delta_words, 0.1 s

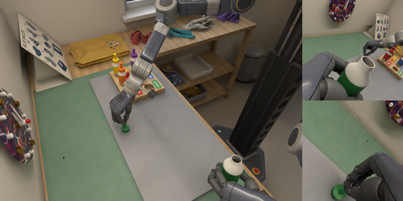R -121 660 532, 1 100 0, -80 0 -60, 0, tips 15 44 124, 24 52 125, 6 52 125, -10 41 59, -22 40 54. L 183 491 235, 3 50 87, 100 -1 -3, 19, tips 15 -28 124, 23 -60 125, 6 -64 125, -10 -43 56, -22 -41 51. Base. Camera 731, -1 71 70, 100 1 0

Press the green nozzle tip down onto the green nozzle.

R right 1 away 1t501509497i499496499m500496498r499501499l501501499 L right 1 tipaway 0 close 15t501491498i499505499m500505498r500500500l500500500
